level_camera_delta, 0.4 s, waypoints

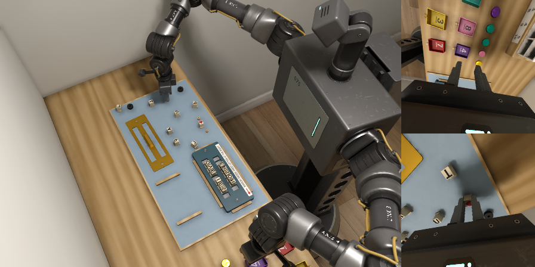R -156 1205 967, 0 100 0, -13 0 99, 16. L 150 1063 277, 0 100 0, -89 0 -47, 31. Base. Camera 2061, -1 84 54, 100 1 0

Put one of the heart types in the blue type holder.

R502459497500498499484 L500500500 B500500500
